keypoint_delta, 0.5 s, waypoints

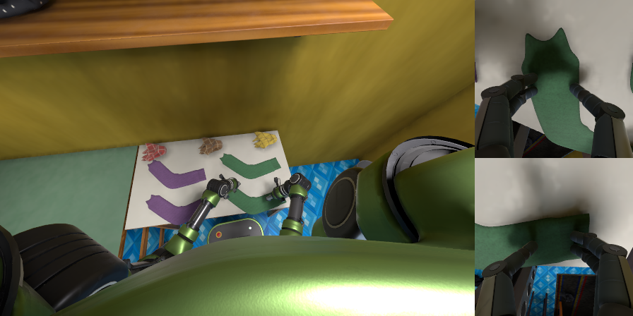R 220 926 211, 0 100 0, 97 0 26, 50, tips 0 -34 145, 12 33 146, -12 33 146. L -36 927 249, 0 100 0, 78 0 62, 50, tips 0 34 146, 12 -33 147, -12 -33 147. Base. Head -11 63. Camera 945, 0 89 45, 100 0 0

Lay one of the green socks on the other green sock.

R499501500502500499502499499t500500500i500500500m500500500 L500501500503500504497500497t500500500i500500500m500500500 B500500500 E500500
